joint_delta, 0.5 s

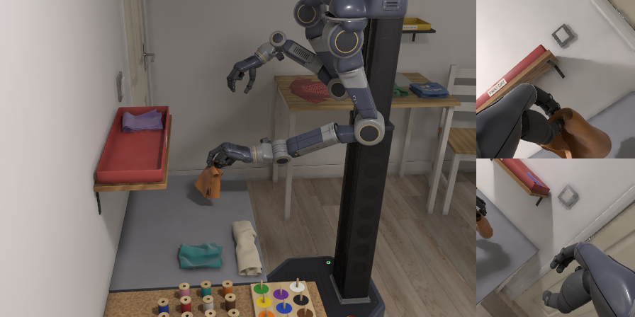R joints 27 -24 8 138 41 -76 -45, 335 -231 324, 25 6 -97, 93 25 26, 40, tips 15 19 124, 24 74 125, 6 74 125, -10 41 66, -21 39 60. L joints -4 -18 -15 79 35 28 -35, 457 99 164, 74 -4 -67, -67 4 -74, 0, tips 16 -43 122, 23 -59 125, 7 -58 124, -10 -43 56, -22 -42 51. Torso joints 760. Base. Camera 515 1616 942, -8 -89 -44, -100 9 0

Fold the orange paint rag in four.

R500500500500500500500499t500500500i500500500m500501500r500500499l500500500 L568663369352677510385499t501491497i499507498m499506497r500500500l500500500 B500500500
